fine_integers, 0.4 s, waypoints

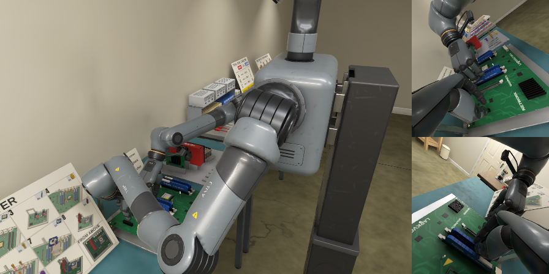R 480 54 67, 0 0 -100, 6 100 0, 0, tips 16 39 123, 24 50 124, 6 50 124, -13 41 62. L 492 168 78, -1 0 -100, -21 98 0, 0, tips 17 -36 124, 24 -56 125, 6 -44 75, -13 -40 67. Base. Camera -33 741 702, 37 -83 -43, -91 -41 0
47988,5440,6689,-866,-31385,-71,0,1567,3908,12271,2377,5017,12351,560,5034,12366,-1327,4102,6210,49182,16840,7754,3266,-31197,-69,0,1695,-3610,12400,2430,-5626,12514,560,-4390,7541,-1309,-4017,6703,0,0,0

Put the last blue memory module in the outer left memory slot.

47994,5343,6113,-878,-31371,10,1407,1674,3223,12339,2497,6502,12487,560,6208,12427,-1327,4002,6710,49278,16863,7672,3264,-31184,-66,0,1705,-3612,12404,2439,-5614,12512,560,-4394,7569,-1309,-4000,6740,1,0,2
